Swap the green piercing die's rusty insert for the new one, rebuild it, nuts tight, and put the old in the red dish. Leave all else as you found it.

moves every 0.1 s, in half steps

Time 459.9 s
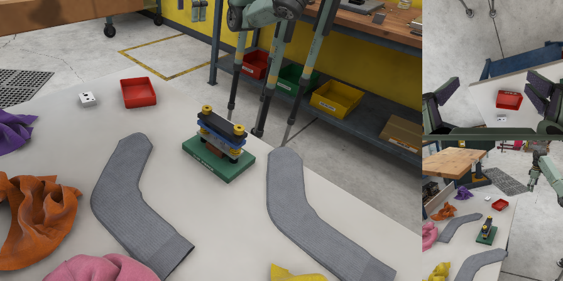C541 R484565482500600500550500413120e564546477

hold
R500494500
R500480500e500482500
R500466500e500466500
R500462500e502458499
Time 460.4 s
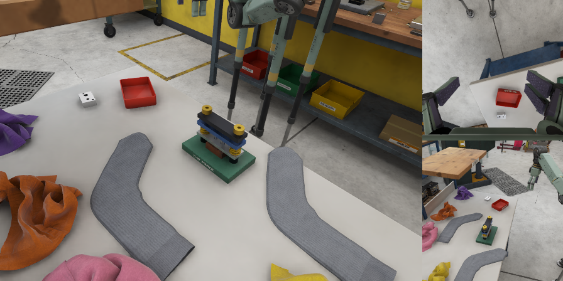C541 R484560482500600500550500413120e564543478

R500472500e502468499
R500486500
hold
hold
hold
hold
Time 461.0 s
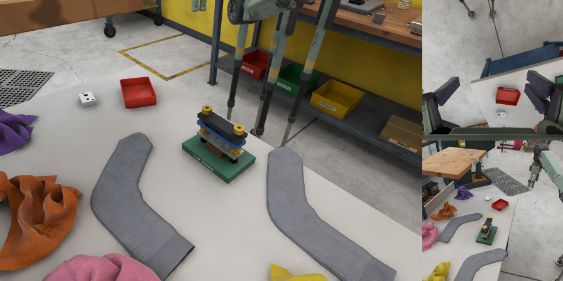C541 R484557482500600500550500413120e564539477

hold
B504504503
B511511507
B520520513
B527528517
B532534521
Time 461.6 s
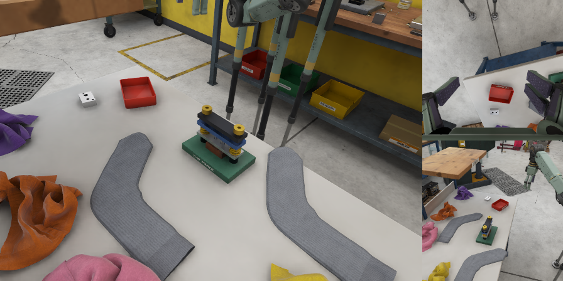C541 R485557470500600500553500415120e565539467

B536538524
B539541526
B540542526
B538540525
B536538524
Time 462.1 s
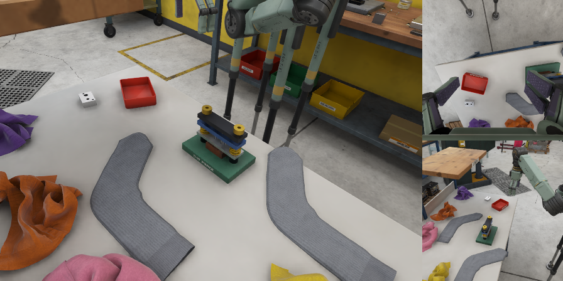C541 R490557433500600500560500420120e569539438

B530532520
B525526517
B517518512
B509510507
hold
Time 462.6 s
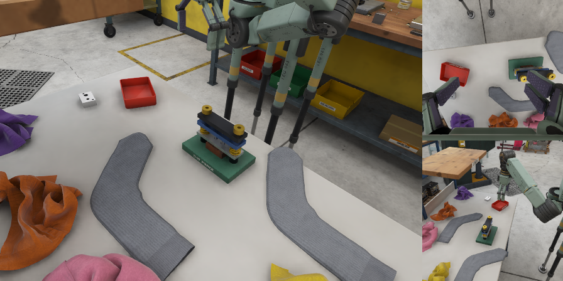C541 R494557412500600500564500423120e573539421

hold
hold
hold
hold
R502512489
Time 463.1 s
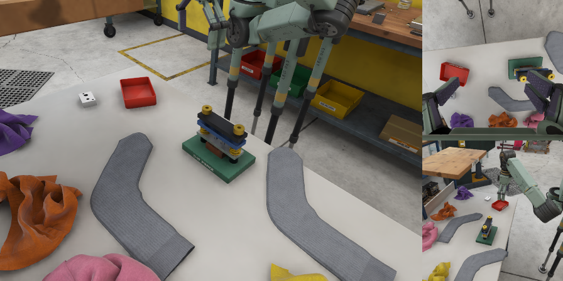C541 R494557412500600500564500423120e573539421

R506524475500498500460e512506504
R512534449500498500460e516512503
R518534428500498500460e511520496
R520536415500498500460e510512499
R522536410500496500460e510500505
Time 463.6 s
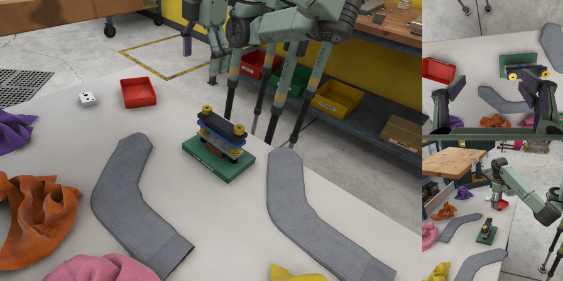C541 R498566396500600501566500424097e576542421

R524536414498496501460e504504501
R520538421498498501460e499518492
R513540439498498501462
R509534463
R503518484
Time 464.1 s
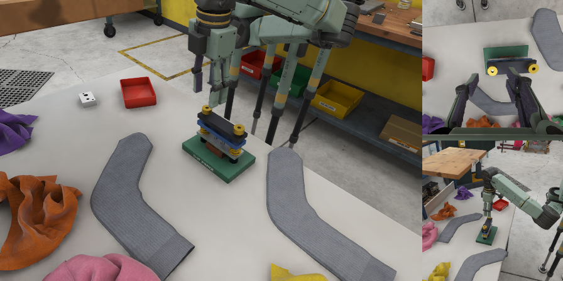C541 R502575381500600501567501426052e577546420

hold
R500500500
hold
hold
hold
R499512503500506500500
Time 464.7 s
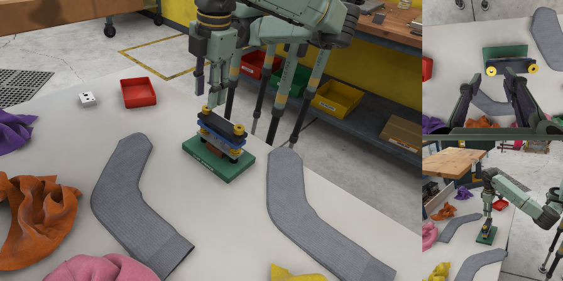C541 R502575381500600500567500426046e577546420

R499526504500514500500
R500538506500518500500
R500538506500520500500
R501530504500516500500
R500520500500510500500
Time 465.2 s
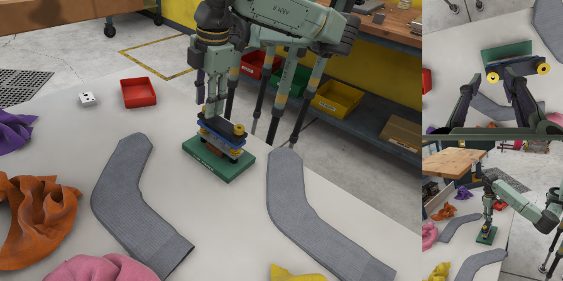C541 R502583382500600500556500417046e579552419

R500510500500506500500
hold
hold
R500500500500500500469
hold
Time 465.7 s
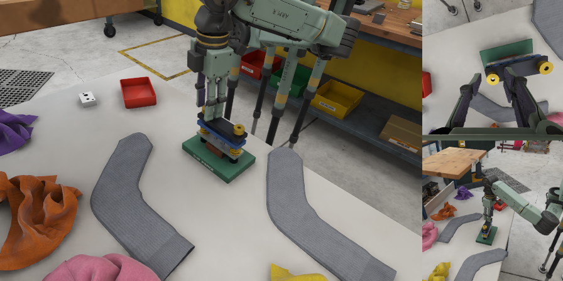C541 R502584382500600500554500416044e579553418

hold
hold
hold
hold
hold
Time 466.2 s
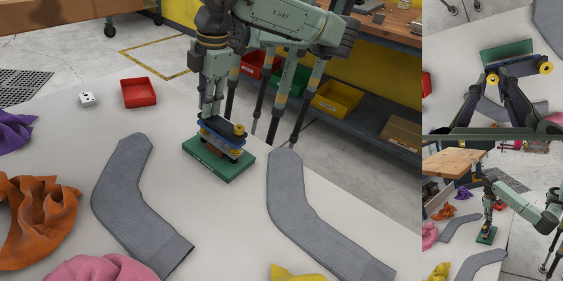C541 R502585382500600500553500415023e579553418

hold
R500500500500492500500
R500500500500456500500
R500500500500416500500
R500500500500392500500e503462516
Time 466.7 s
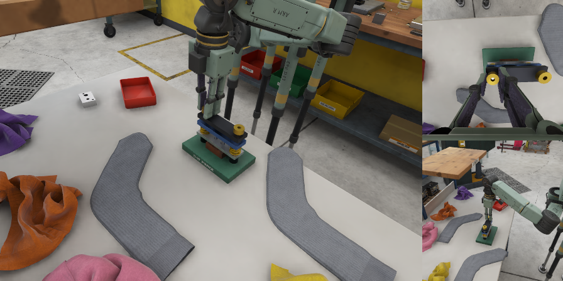C541 R502585382500600500576500435022e579550419

R500500500500388500500
R500500500500388500500
R500500500500388500500
R500500500500388500500e498484507
R500500500500390500500
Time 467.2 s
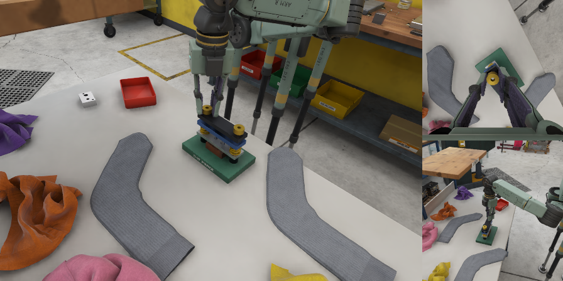C541 R502584381500600500596500527022e580542423

R500500500500386500500e499506496
R500500500500388500500
R500500500500390500500e499502498
R500500500500388500500e500500500
R500500500500386500500e501508497
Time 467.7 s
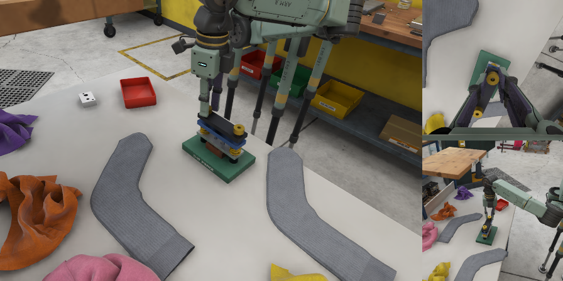C541 R502584381500600500529500596022e580542423

R500500500500390500500e500502500
R500500500500388500500e501494504
R500500500500388500500e501498502
R500500500500388500500e500500500
R500500500500388500500e501506497
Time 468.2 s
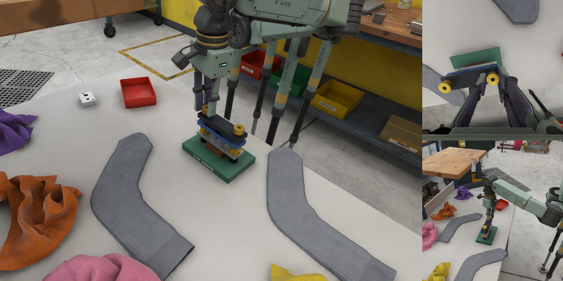C541 R502584382500600500436500577022e580542423

R500500500500388500500
R500500500500390500500e500502500
R500500500500388500500e501498502
R500500500500386500500e501510496
R500500500500386500500e501496502
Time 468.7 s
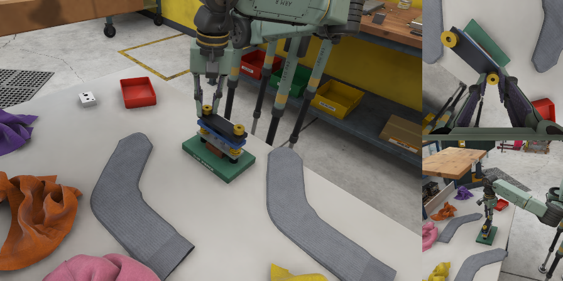C541 R502584382500600500401500488022e580542423

R500500500500388500500e501508497
R500500500499388498500e501498502
R500500500499386498500e499502498
R500500500500390500500e501496502
R500500500500390500500e501496502
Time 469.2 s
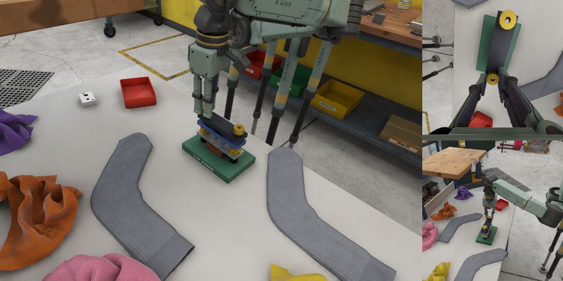C541 R502584382500600500456500410022e580542423

R501500502499390498500e498496501
R501500502500394500500e499502498
R501500502500432500500
Re499504498
hold
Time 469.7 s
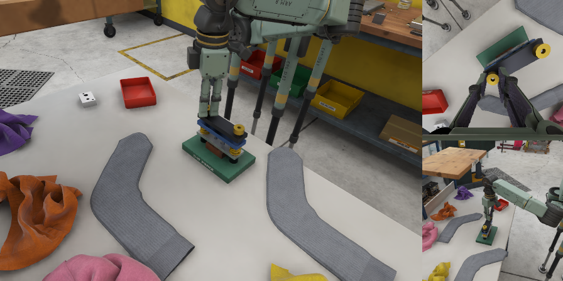C541 R502584382500600500524500403022e580542423

R501500502500500500500
hold
hold
R501500502500502500510
R501500502500502500509
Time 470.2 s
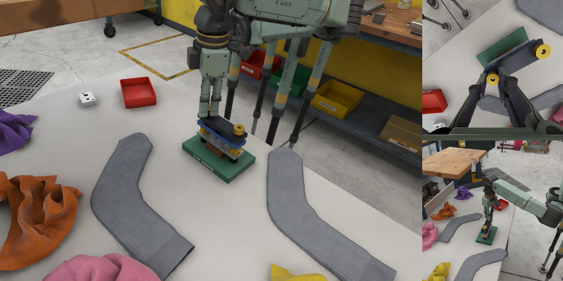C541 R502584382500600500524500403023e580542423

hold
hold
R500500500500508500500
R500500500500544500500
R500500500500584500500
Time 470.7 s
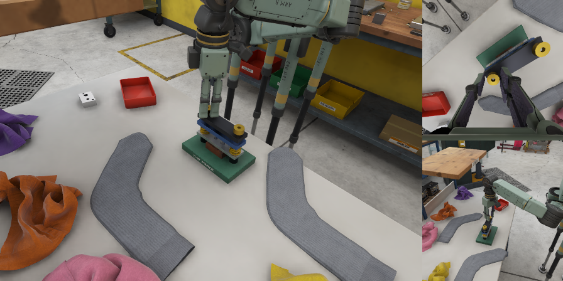C541 R502584382500600500513500401032e580543423

R500500500500608500500
R499500498500610500500e497518491
R502500499499612498500e499506496
R502500499499614498500e499506496
R500500500500612500500e500498500
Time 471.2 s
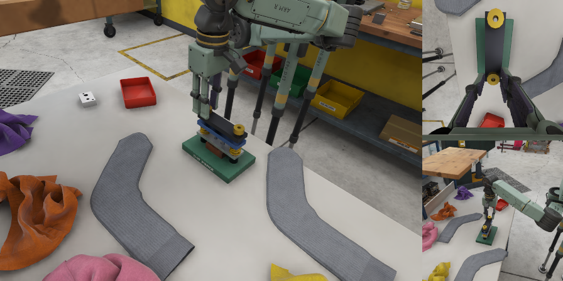C541 R502584382500600500425500433031e580548421

R499500498500614500500
R502498499500614500500e501494504
R500500500500612500500
R500500500500612500500e501496502
R500502500500614500500e500498500
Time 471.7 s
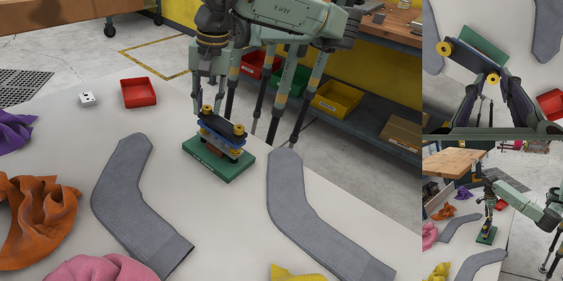C541 R502584382500600500404500528032e580548420

R500500500500612500500e500500500
R500500500500612500500e501498502
R499500498500610500500
R500500500500612500500e501496502
R498500501500614500500e500500500
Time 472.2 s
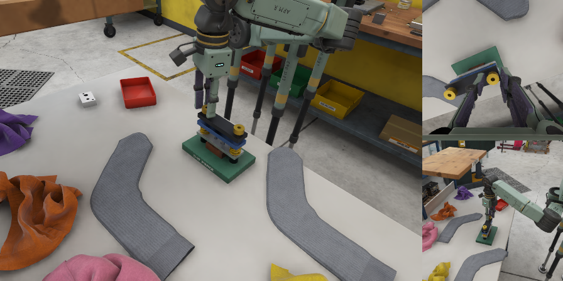C541 R502584382500600500470500595031e580548420

R500500500500614500500e499492503
R500500500500614500500e500500500
R500500500500614500500e499502498
R498500501500612500500e497498499
R500500500500612500500
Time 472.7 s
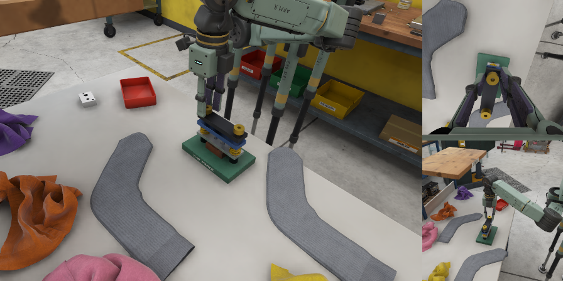C541 R502584382500600500565500576031e580548421

R500500500500612500500e499494503
R500500500500612500500
R500500500500614500500e499492503
R500500500500610500500e501496502
R501500502500614500500
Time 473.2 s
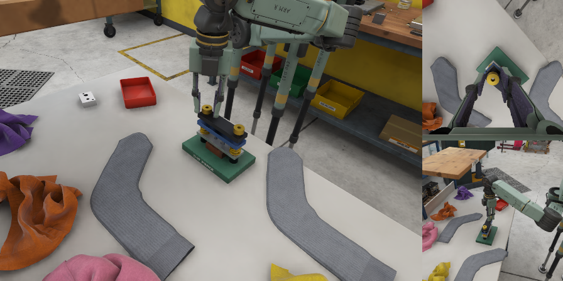C541 R502584382500600500599500487032e580547421

R501500502500612500500e499502498
R500502500500614500500e500500500
R500500500500606500500
R500500500500568500500
R500500500500528500500
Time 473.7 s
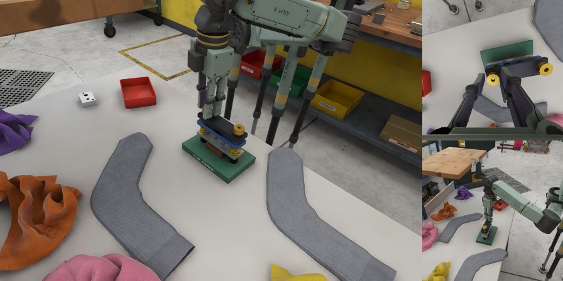C541 R502584382500600500553500415031e579551419

hold
hold
R499500498500500500487
hold
R500500500
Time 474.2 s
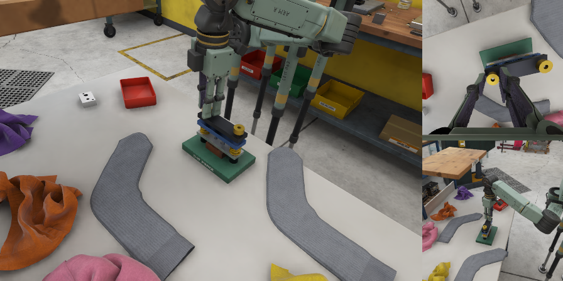C541 R502584382500600500551500414025e579551419

hold
hold
hold
R500500500499492498500
R500500500499456498500
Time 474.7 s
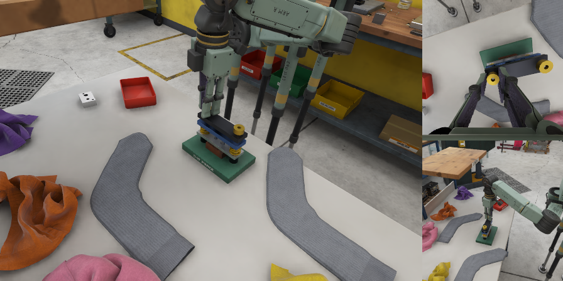C541 R502584382500600500553500415023e579551419

R500500500500416500500
R500500500500394500500
R500500500500386500500e501454521
R500500500500386500500
R500500500500386500500e500486506
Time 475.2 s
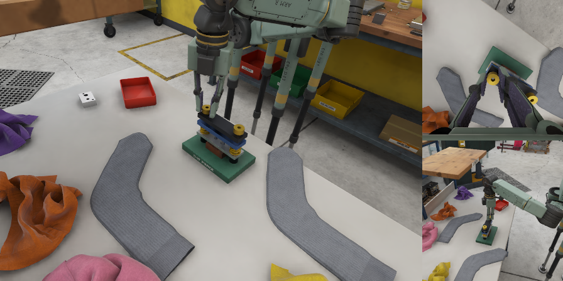C541 R502584382500600500599500487022e580542423

R500500500500388500500
R500500500500388500500e499506496
R500500500500386500500e500500500
R502500499500388500500e501510496
R500500500500388500500
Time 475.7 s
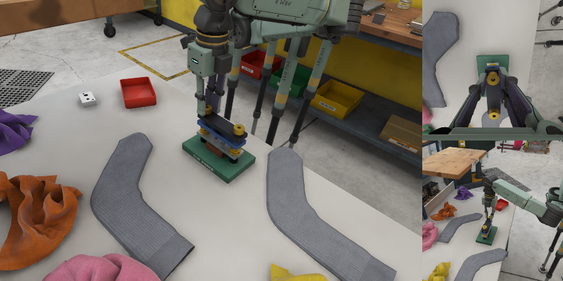C541 R502584381500600500565500576022e580542423

R500500500500388500500e500500500
R500500500500388500500e499502498
R500500500500390500500e501508496
R501500502500390500500e500502500
R501500502500388500500e501506497
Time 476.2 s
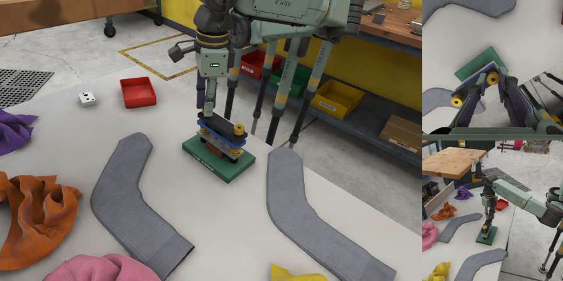C541 R502584381500600500472500596022e580542423

R501500502500386500500e500502500
R501500502500388500500e501494504
R501500502500388500500e501498502
R501500502500386500500e501496502
R501500502500388500500e501506497
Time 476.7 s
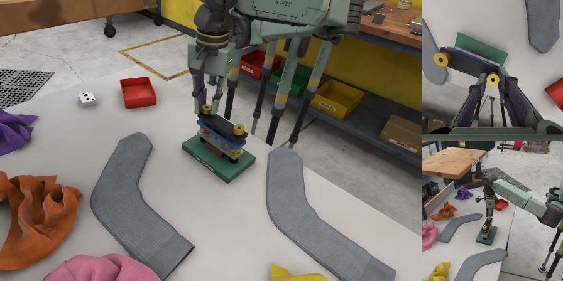C541 R502584382500600500404500528022e580542423

R500500500500388500500
R500500500500388500500e500502500
R500500500500388500500e501498502
R500500500500386500500e501510496
R500500500500384500500e500498500
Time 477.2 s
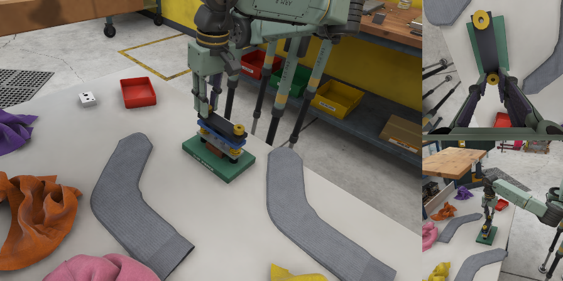C541 R502584382500600500425500434022e580542423

R500500500500388500500e501506497
R500500500500386500500e501496502
R500500500500386500500e499494503
R500500500500394500500e499494503
R500500500500432500500e499504498
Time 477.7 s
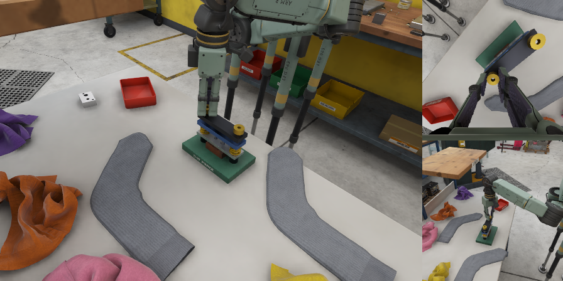C541 R502584382500600500513500401022e580541424

hold
hold
hold
R500500500500500500510
R500500500500500500509
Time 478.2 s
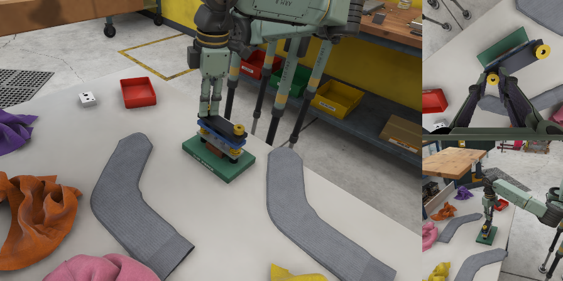C541 R502584382500600500525500403024e580542423

hold
hold
R500500500500524500500
R500500500500566500500
R500500500500600500500
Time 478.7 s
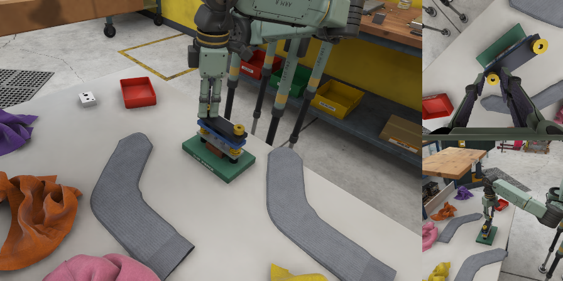C541 R502584382500600500506500400032e580543423

R500500500500612500500
R500500500500612500500e498510494
R500500500500614500500
R502500499500614500500e501496502
R502502499500612500500
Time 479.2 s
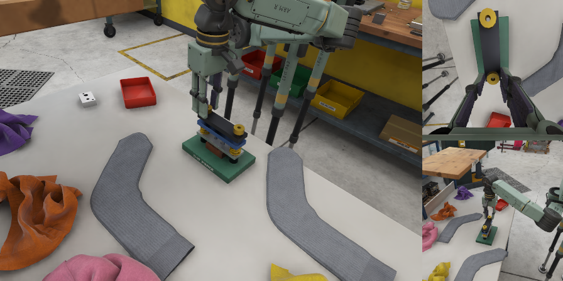C541 R502584382500600501419500442032e580548421

R502500499498610501500e501496502
R500500500500612500500e501496502
R500498500500612500500
R499500498500614500500e498496501
R499502498500614500500
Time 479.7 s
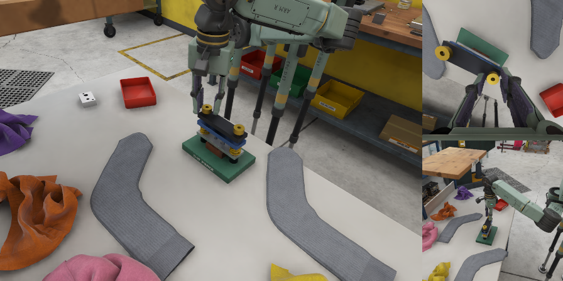C541 R502584382500600500407500536032e580548420

R500500500500614500500e501492504
R498500501500612500500e500500500
R500498500500614500500e501498502
R500500500500612500500e500500500
R500500500500612500500
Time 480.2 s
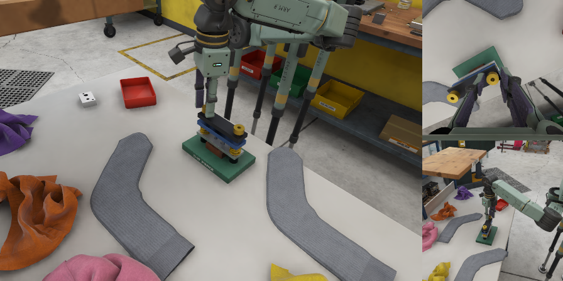C541 R502584382500600500480500598032e579547421

R500500500500612500500e501496502
R498502501500612500500
R500500500500612500500e499492503
R498500501500614500500e500498500
R500498500500612500500e501496502
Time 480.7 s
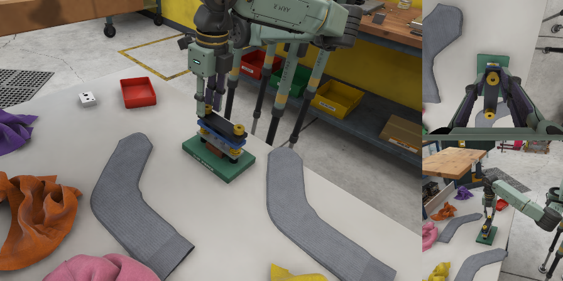C541 R502584382500600500572500570032e579547421

R500500500500612500500e500500500
R500500500502614499500e499506498
R500500500502612499500e501496502
R500500500500614500500
R500500500500614500500e502504499
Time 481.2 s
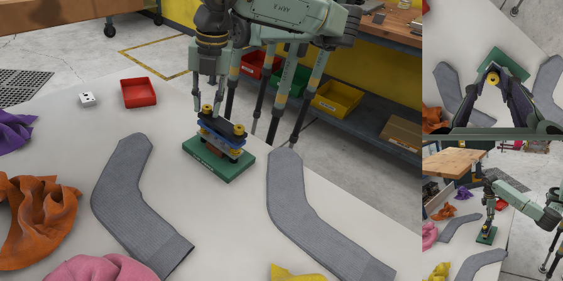C541 R502584382500600500598500478032e579548420

R501502502500612500500e500500500
R500500500500610500500
R500498500500590500500
R500500500500548500500
hold
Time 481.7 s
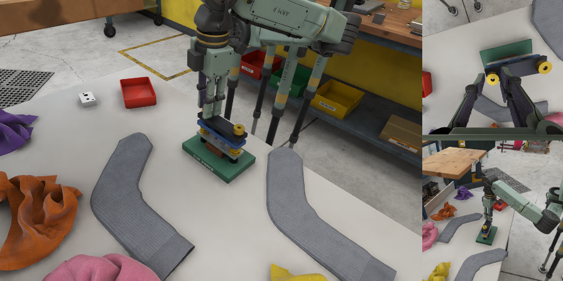C541 R502584382500600500552500415032e579551419

R500500500500502500500
hold
hold
R501500502500498500487
hold
